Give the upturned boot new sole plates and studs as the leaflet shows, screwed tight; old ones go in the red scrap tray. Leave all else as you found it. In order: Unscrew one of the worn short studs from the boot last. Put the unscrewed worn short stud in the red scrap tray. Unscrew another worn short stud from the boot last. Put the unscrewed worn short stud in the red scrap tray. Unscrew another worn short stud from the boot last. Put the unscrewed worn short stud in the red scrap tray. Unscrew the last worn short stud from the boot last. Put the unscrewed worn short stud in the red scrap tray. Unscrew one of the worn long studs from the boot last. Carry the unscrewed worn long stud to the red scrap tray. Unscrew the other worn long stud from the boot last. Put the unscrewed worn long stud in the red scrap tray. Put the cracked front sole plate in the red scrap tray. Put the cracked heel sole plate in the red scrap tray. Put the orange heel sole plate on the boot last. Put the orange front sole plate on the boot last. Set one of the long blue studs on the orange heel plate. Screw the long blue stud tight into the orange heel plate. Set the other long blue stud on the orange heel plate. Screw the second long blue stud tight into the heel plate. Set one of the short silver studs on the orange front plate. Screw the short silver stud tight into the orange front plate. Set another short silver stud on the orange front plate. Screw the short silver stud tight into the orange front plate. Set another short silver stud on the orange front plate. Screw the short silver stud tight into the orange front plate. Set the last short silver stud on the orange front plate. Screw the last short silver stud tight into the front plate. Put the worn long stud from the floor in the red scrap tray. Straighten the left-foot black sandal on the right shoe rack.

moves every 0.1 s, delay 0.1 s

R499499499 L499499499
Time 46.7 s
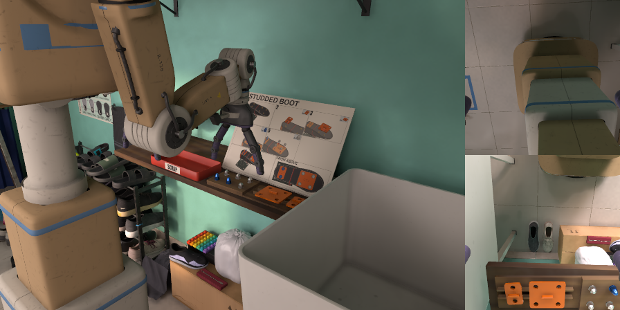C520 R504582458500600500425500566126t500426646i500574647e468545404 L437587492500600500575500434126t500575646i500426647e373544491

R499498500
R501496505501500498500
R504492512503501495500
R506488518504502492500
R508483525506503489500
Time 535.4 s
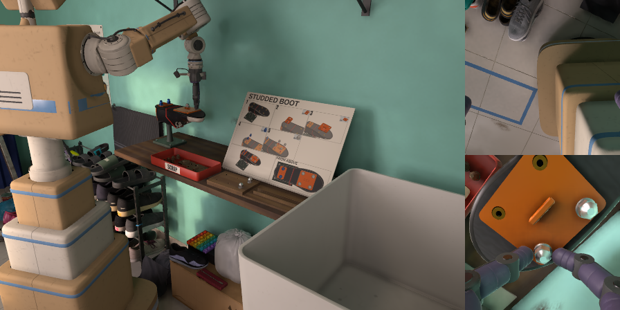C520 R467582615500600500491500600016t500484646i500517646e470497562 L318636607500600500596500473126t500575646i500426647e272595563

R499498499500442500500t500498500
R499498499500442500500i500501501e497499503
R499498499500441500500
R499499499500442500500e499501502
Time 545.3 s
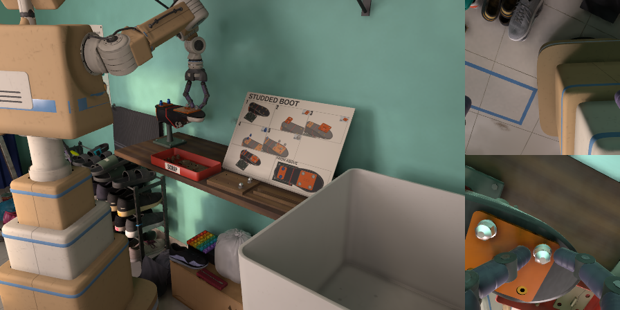C520 R467582615500600500595500468020t500481646i500518646e468495563 L318636607500600500596500473126t500575646i500426647e272595563

Rt500505500i500496500
R499499498t500505500i500495500
Rt500501500
Rt500507497i500491496
Rt500514493i500481490
R499499499t500520490i500473485
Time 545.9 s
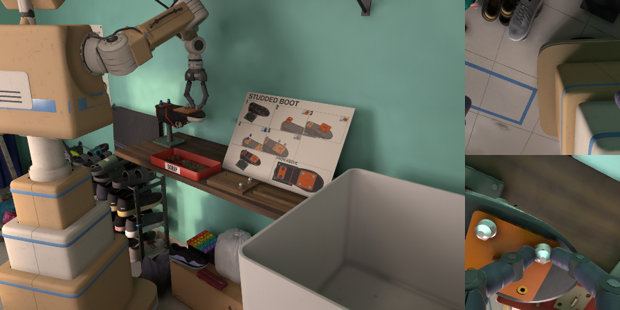C520 R467582615500600500594500467010t500486646i500513647e468495563 L318636607500600500596500473126t500575646i500426647e272595563

Ri500474486
hold
R499498499500504500500
R499498499500524500500
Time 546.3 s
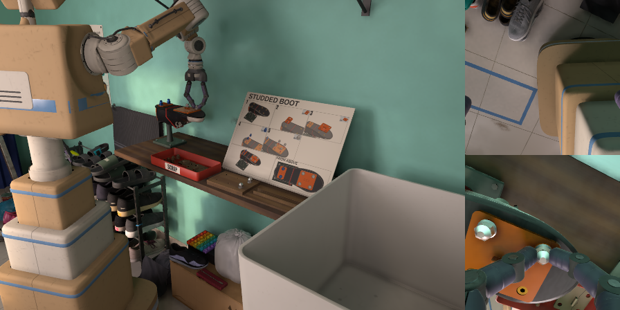C520 R467583615500600500594500467008t500488646i500512646e468495563 L318636607500600500596500473126t500575646i500426647e272595563

R499498499500546500500
R499498499500557499500
R499498499500559499500
R499498499500559500500e501505501
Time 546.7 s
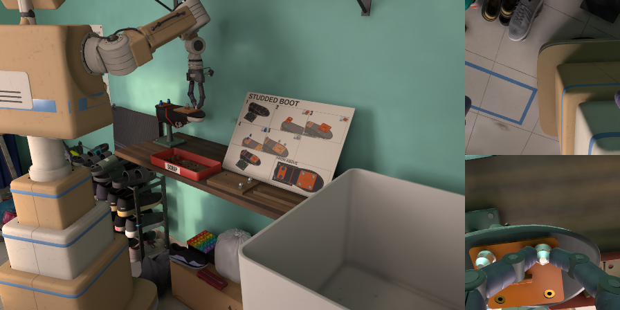C520 R467583615500600500563500422008t500488646i500512646e470497563 L318636607500600500596500473126t500575646i500426647e272595563

R499498498500558500500
R499498498500559500500e499501501
R499498499500558500500
R499498499500559500500e498500502
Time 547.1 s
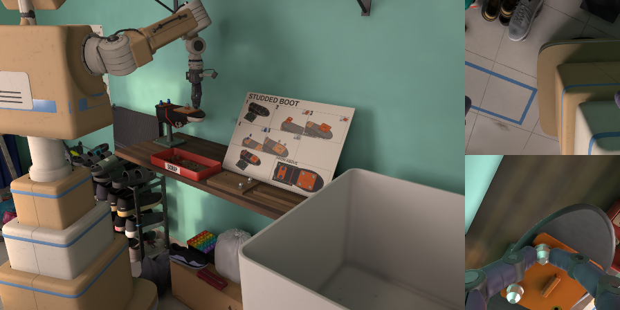C520 R467583615500600500471500404008t500488646i500512646e471499563 L318636607500600500596500473126t500575646i500426647e272595563

R499498499500561500500
R499498499500559500500e498499502
R499498499500559500500e497498502
R498498499500559500500
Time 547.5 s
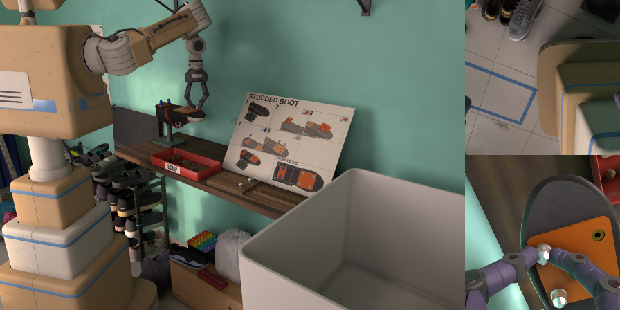C520 R467583615500600500408500460008t500488646i500512646e471499563 L318636607500600500596500473126t500575646i500426647e272595563

R498498499500560500500e497500503
R499498499500559500500
R499498499500560500500e497499503
R499498499500561500500
